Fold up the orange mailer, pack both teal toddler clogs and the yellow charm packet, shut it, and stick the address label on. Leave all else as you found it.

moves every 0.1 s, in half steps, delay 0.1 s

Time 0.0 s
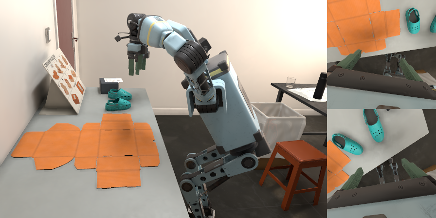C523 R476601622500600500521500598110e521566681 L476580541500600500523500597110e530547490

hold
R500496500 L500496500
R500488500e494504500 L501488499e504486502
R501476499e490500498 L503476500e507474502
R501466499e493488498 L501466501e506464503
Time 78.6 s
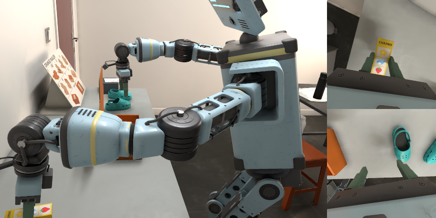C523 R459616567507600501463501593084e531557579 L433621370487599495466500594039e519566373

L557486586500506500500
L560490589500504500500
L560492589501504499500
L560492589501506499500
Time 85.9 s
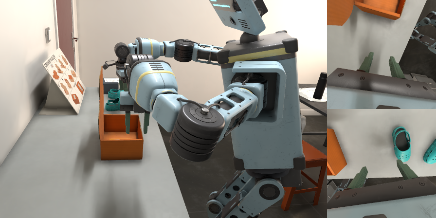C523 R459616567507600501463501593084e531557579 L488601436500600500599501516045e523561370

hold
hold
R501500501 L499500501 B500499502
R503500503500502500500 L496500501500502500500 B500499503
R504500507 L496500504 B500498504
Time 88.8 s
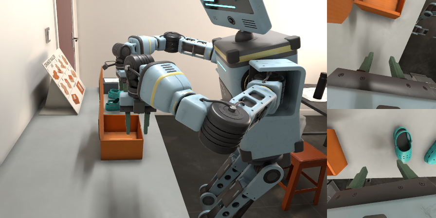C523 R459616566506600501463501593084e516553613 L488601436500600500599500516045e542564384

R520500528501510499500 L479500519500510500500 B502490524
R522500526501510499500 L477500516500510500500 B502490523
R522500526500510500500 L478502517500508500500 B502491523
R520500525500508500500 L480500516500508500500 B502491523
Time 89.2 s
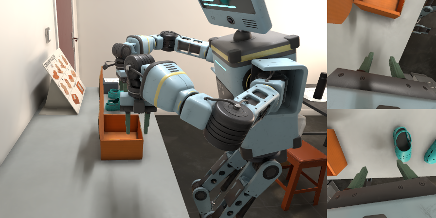C523 R459616566507600502464501593084e511552618 L488601436500600500599500516045e545564388

R519500523500508500500e516492526 L480500516500510500500e482492513 B502491523
R519500523500508500500 L480500516500508500500 B502491522
R519500523500508500500 L481500515500508500500 B502491521
R519502523499508499500 L484502515500508500500 B502492520
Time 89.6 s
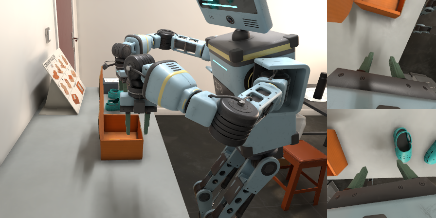C523 R459616566506600502463501593084e506551622 L488601435500600500599500516045e549563392

R517500522499508499500 L482500513500508500500 B501492519
R516500518500508500500 L482500513501508501500 B501492518
R516500518500508500500 L485500514500506500500 B501493518
R515500519500506500500 L487500512500506500500 B502493517
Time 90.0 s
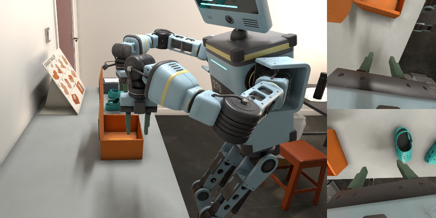C523 R459616566507600501463501593084e502552625 L489601435500600500599500516045e551563395

R513500518500506500500 L485500511500506500500 B502494515
R512500516500506500500 L486500508500506500500 B501494514
R512500513 L488500508500506500500 B501495513
R511498512500504500500 L491500508500504500500 B501495512
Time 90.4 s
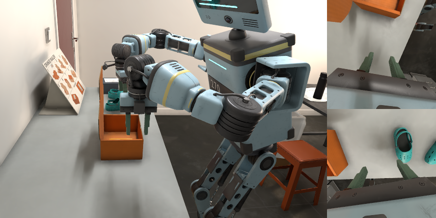C523 R459616565506600501462501593084e499552628 L489601435500600500599500516045e553563397

R508500512 L490500507500504500500 B500496510
R507500510501504499500 L490500507 B500496509
R508500509 L494500505500502500500 B501497508
R505500506500502500500 L496500504500502500500 B501497506
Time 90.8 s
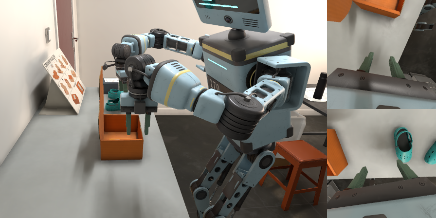C523 R459616565507600502462501593084e496552629 L489601435500600500599500516045e554563399

R504500504 L494502503500502500500 B500498504
R503500503500502500500 L497500503500502500500 B500499503
B500499502
R500500500 L500500500
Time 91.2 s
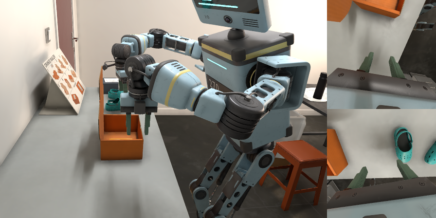C523 R459616565507600502463501593084e496552629 L489601435500600500599500516045e555563400

hold
hold
hold
R491502519499496501500
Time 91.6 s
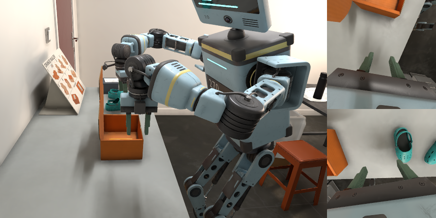C523 R459616565507600502463501593084e496552629 L489601435500600500599500516045e555563400

R481504542498492504500
R476506560498490504500
R472510570498488507500
R469518572498488507500
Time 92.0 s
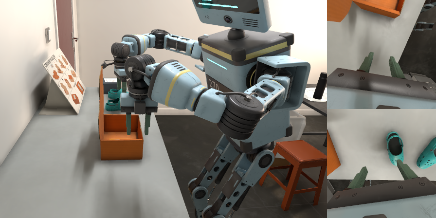C523 R454617578503600501456501590084e500554637 L489601435500600500599500516045e555563400

R470526565498488504500
R481536542500492503500e511508515
R492542515500498503500
R499528501
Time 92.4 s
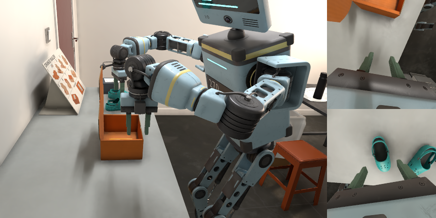C523 R449625587500600500451500587084e503556641 L489601435500600500599500516045e555563400

hold
hold
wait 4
R501498499
hold
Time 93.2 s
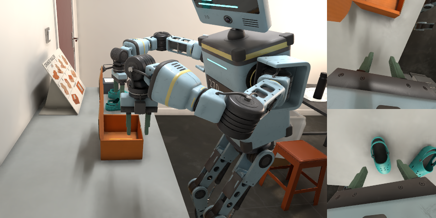C523 R450626587500600500451500587084e503557641 L489601435500600500599500516045e555563400

hold
hold
R500526503500502500500
R501552504
R501562504501502499500
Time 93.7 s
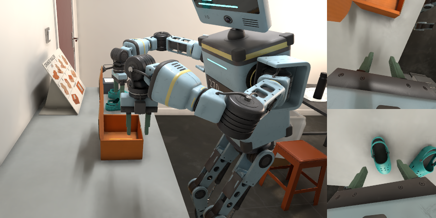C523 R450629587500600500452500588084e503559640 L489601435500600500599500516045e555563400

R499558501
R500542500
R500522500
R500508500
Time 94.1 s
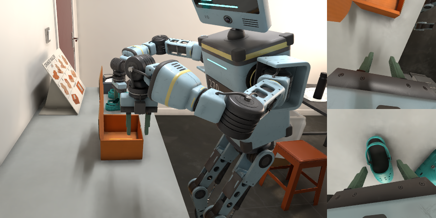C523 R450640587500600500452500588084e502563639 L489601435500600500599500516045e555563400

hold
hold
R500500500500500500470
hold
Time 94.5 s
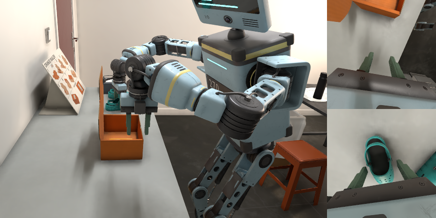C523 R450641587500600500452500588082e502563639 L489601435500600500599500516045e555563400

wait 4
R500498500500500500494
hold
hold
R500500500
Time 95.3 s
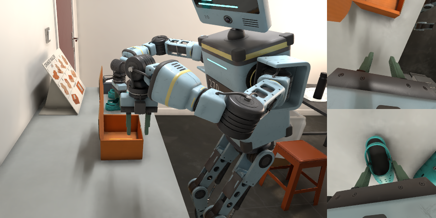C523 R450641587500600500452500588059e502563639 L489601435500600500599500516045e555563400

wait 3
R500472500
R500442500e505476509
R502416496e508464509
R506406486500502500500e504466504
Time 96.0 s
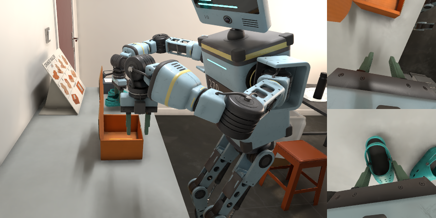C523 R450630587500600500452500588059e503558640 L489601435500600500599500516045e555563400

R514410460500506500500e496466493
R528438433500508497500e484476477
R531458412500510500500e476480465
R537482404500512500500e468484451
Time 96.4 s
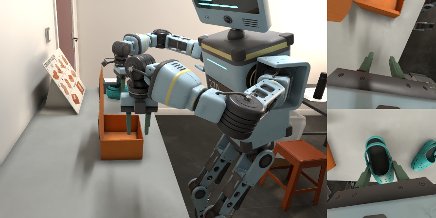C523 R455614574500600500457500590059e500552636 L489601435500600500599500516045e555563400

R540490401500512500500
R538488400500510500500
R535496400499510499500
R530494397497510500500e468488424
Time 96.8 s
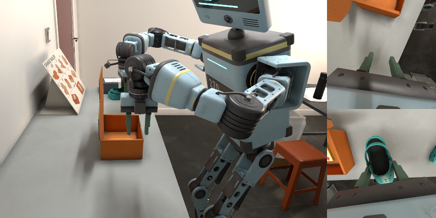C523 R463613552500600501465500594059e492550622 L489601435500600500599500516045e555563400

R521496396500510500500
R514498394500510500500
R510502393500508500500
R506502394499506501500e484498403
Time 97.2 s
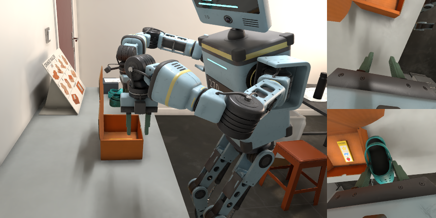C523 R467612528501600501472499596059e486549602 L489601435500600500599500516045e555563400

R506504394499508501500e491498399
R506504394499508501500e497504399
R504502393499506501500e504506395
R506504394500506500500e511510394
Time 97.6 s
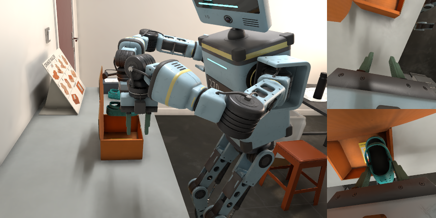C523 R468613505501600501478500597059e485550579 L489601435500600500599500516045e555563400

R506500391499508501500e520510392
R506504397499508501500e527512396
R504502412499506501500
R501502434499504501500
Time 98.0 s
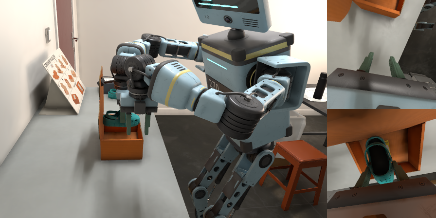C523 R469614482501600500483500599059e491552556 L489601435500600500599500516045e555563400

R500498465
R500500489
R499500501500500500500
hold
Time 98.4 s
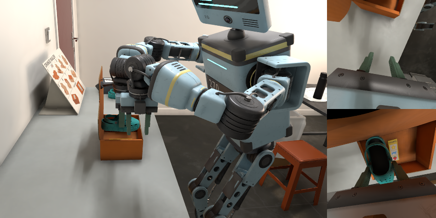C523 R470614478500600500484500599059e493553551 L489601435500600500599500516045e555563400

R500506500
R501532501
R503558503
R503570503
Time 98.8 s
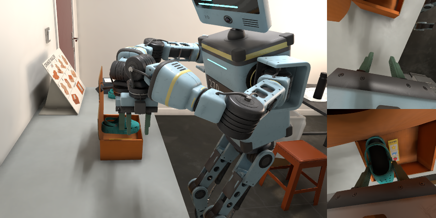C523 R470620478500600500484500599059e493557551 L489601435500600500599500516045e555563400

R501570501e503532494
R500572500501500501500
R500566500
R503552500
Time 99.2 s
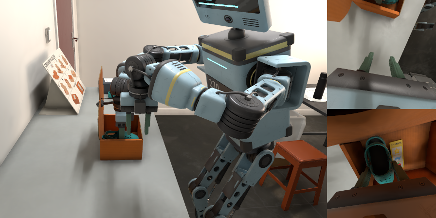C523 R470636478500600501484499599059e494565549 L489601435500600500599500516045e555563400

R499528499
R500512500
R500504500500500500511
hold
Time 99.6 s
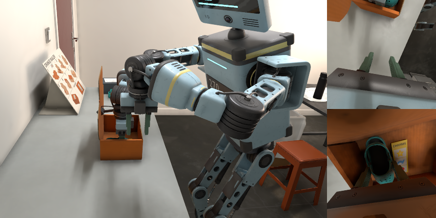C523 R470640478500600500484500599059e494568549 L489601435500600500599500516045e555563400

hold
hold
R500494500
R500470500
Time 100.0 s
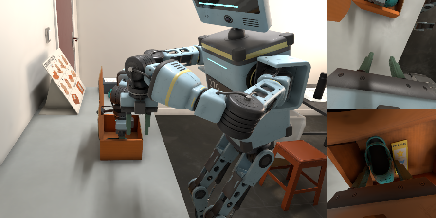C523 R470640478500600501484499599070e494568549 L489601435500600500599500516045e555563400

R500444500
R500432500
R501430504e493456510
R499426517e488448525
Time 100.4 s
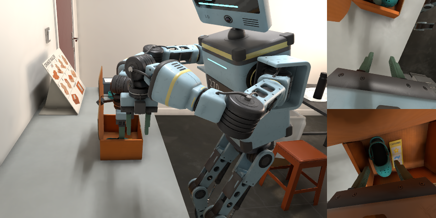C523 R470626478500600500484500599070e493560551 L489601435500600500599500516045e555563400

R498424537500502500500
R497446568
R496478596500502500500
R494496606500504497500e474486608
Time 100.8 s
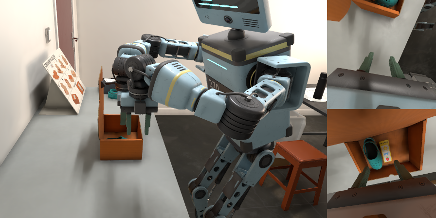C523 R470615492499600500485500599070e487552567 L489601435500600500599500516045e555563400

R496496607500504497503e483484605
R497498606e490490604
R497500606501502499500e497494603
R497500606500504500500e504496602
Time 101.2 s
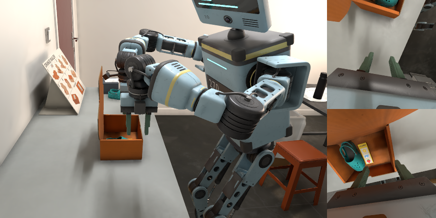C523 R469614516500600500488500599073e485549591 L489601435500600500599500516045e555563400

R494496606500504500500e511496601
R494498606e517498596
R493498604501502499504e523500593
R490500604501504499500e529504590
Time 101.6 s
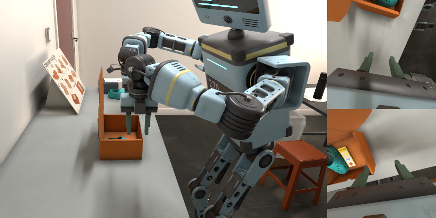C523 R467613539500600500490500599074e489548613 L489601435500600500599500516045e555563400

R486504606501504499504e533506586
R479504604500504500500
R476506601500506500500
R474506602501506499500
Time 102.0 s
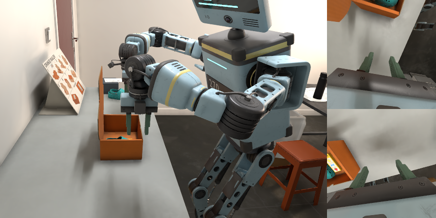C523 R463614562500600500494500600078e497551631 L489601435500600500599500516045e555563400

R473506604501506499503
R473506601500506500500e540504553
R472508602501506501500
R473506601501504501500
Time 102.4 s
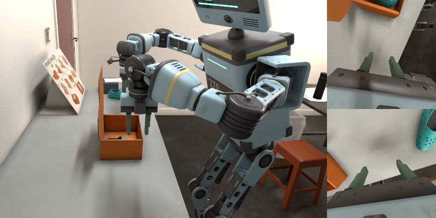C523 R457615585500600500498500600081e507553644 L489601435500600500599500516045e555563400

R473508601500504500500
R472506602500506500500
R473506601501506499503
R472506602503506500500
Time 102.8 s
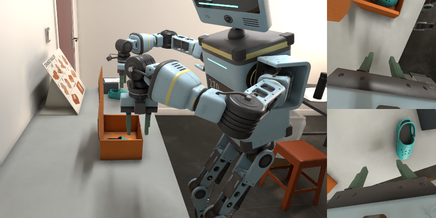C523 R451617608501600500502500600085e514556652 L489601435500600500599500516045e555563400

R473512598501504501500
R480536581500504500500
R485554560500504500500e503506503
R492540532
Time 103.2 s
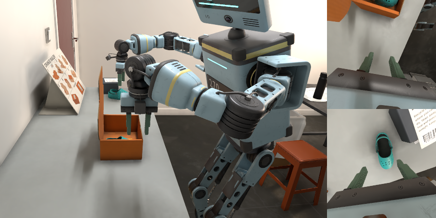C523 R447624626501600500505500600084e517558654 L489601435500600500599500516045e555563400

R497512508
hold
hold
R497522500501506501500
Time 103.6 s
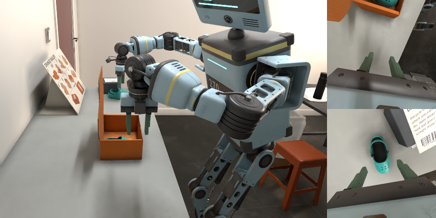C523 R446626627500600500505500600084e517558654 L489601435500600500599500516045e555563400

R494546500501512501500
R497560500
R499558501
R500544500
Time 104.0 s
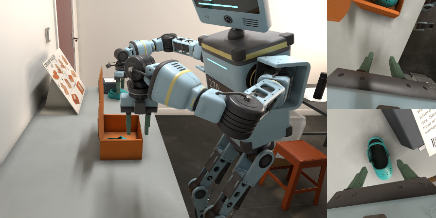C523 R446638627500600501511499599084e515561653 L489601435500600500599500516045e555563400

R500524500
R500508500
hold
R500500500500500500469
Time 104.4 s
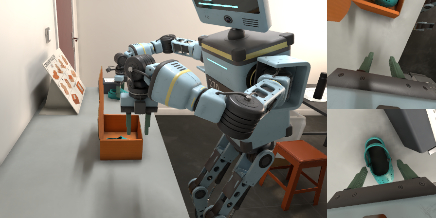C523 R446641627500600501510499599084e515562652 L489601435500600500599500516045e555563400

R500500500
hold
hold
hold
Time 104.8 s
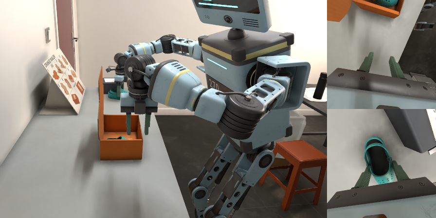C523 R446641627500600501511499599058e515562652 L489601435500600500599500516045e555563400

hold
R500500500500500500495
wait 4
R500472500
R499442499
R502416496
R503404486
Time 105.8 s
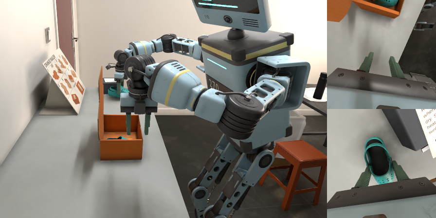C523 R446632627500600501511499599058e517559654 L489601435500600500599500516045e555563400

R510416458500496500500e500476500
R518438431499494499500e490478493
R522464412499492499500e485484487
R524484399500492500500
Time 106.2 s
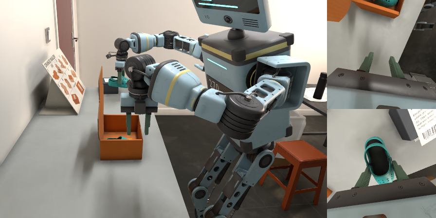C523 R448616616500600500507500600058e515555653 L489601435500600500599500516045e555563400

R527494396500492500500
R528498398499492499500
R526494395499492499500e463488463
R526494398500492500500e461484457
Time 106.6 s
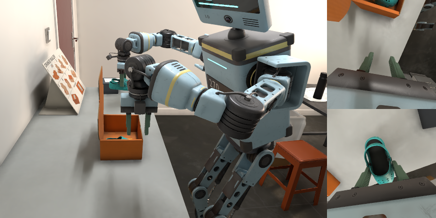C523 R454614593500600500501500600058e508553646 L489601435500600500599500516045e555563400

R526494398500490500500e461488454
R527496396499490501500e458488446
R527496396500492500500e457488439
R527494396499492499500e459488435
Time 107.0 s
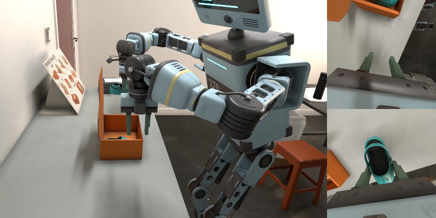C523 R460613570499600501494499600058e499550634 L489601435500600500599500516045e555563400

R524496396499492499500e460490430
R520496398499492501500e464490425
R514498394499494501500
R509500394500496500500
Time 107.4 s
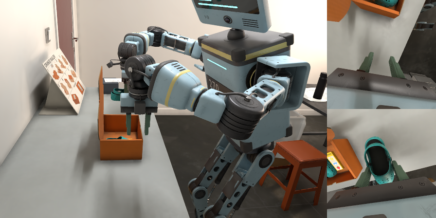C523 R465612547499600500488500599058e490548617 L489601435500600500599500516045e555563400

R503504394500496500500
R500504394e479500400
R497504394499498501500e486500399
R497504397499496501500e493504401
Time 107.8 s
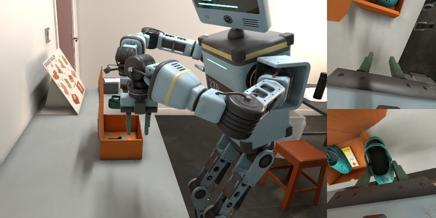C523 R466613523500600501486499599058e485549594 L489601435500600500599500516045e555563400

R498504412e498506415
R499504433
R499502466
R499498490
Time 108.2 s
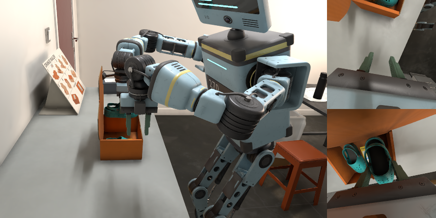C523 R466614506500600500484500599058e485550580 L489601435500600500599500516045e555563400

hold
hold
R497530503 L477492505506500500500
R496560504501498499500 L450480511513500502500
